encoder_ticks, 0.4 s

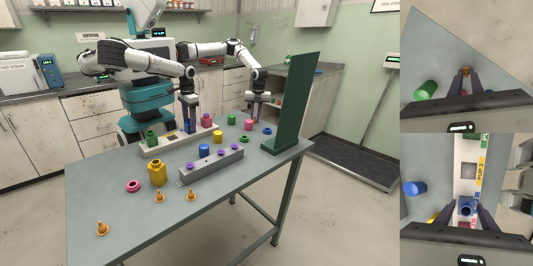R joints 102 3 -107 102 -82 71 18, 343 50 69, 0 0 -100, -98 20 0, 66. L joints 101 63 -121 89 -85 68 -32, 469 419 17, 0 0 -100, 82 57 0, 21. Torso joints 380. Base. Camera 1004 -437 485, -67 56 -49, 65 76 -3
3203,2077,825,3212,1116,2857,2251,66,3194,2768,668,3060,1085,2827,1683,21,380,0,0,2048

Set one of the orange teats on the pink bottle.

3235,2088,861,3218,1153,2889,2243,66,3233,2783,682,3106,1083,2874,1713,16,381,0,0,2048
